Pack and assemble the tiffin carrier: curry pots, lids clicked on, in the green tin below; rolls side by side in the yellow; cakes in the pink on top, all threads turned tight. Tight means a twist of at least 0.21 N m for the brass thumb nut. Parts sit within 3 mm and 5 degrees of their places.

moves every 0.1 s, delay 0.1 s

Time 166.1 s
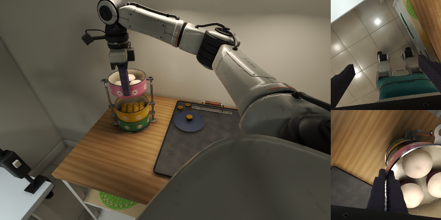C539 R465585377500600499488501599005e534532350 L438522256500600500562500579128e414482190 E447539

R500516500e503505501
R500519500
R501521500
R500521500
R500518500
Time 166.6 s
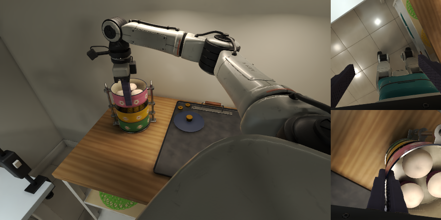C539 R465596377500600499489501599005e535537351 L438523256500600500562500579128e414482190 E447539

R500514500
R500510500
R500505500
R500502500501500500510
hold
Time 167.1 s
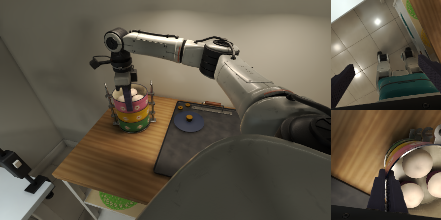C539 R465601377500600500488500599005e536539351 L438523256500600500562500579128e414482190 E447539

hold
hold
hold
hold
R500490500
R500479500
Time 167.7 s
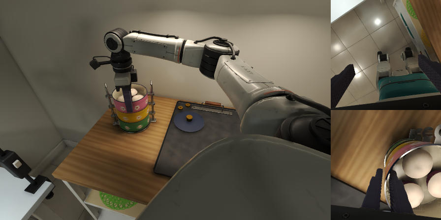C539 R465601377500600500489500599015e536539351 L438523256500600500562500579128e414482190 E447539

R500468500
R501464500500501500532
R506472502500504500500
R514486504500509500500e509492501
R526497507501518500500e523496501
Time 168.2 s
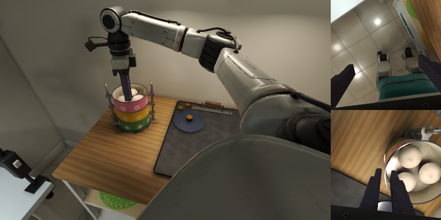C539 R467586378500600501493499600040e537533351 L438523256500600500562500579128e414482190 E447539

R537504510501526500500
R546512512501533501500
R551520513502536501500
R551528513502535501500
R548533513502534501500
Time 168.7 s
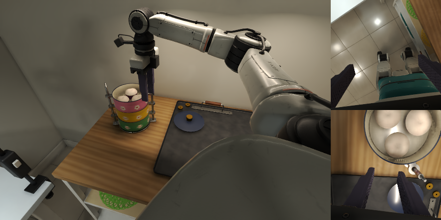C539 R490591383499600504547497588047e560537349 L438522256500600500562500579128e414482190 E447539

R546536512501533501500
R546537512501533502500
R546536512502532502500
R546535512502532502500
R542533511502529503500
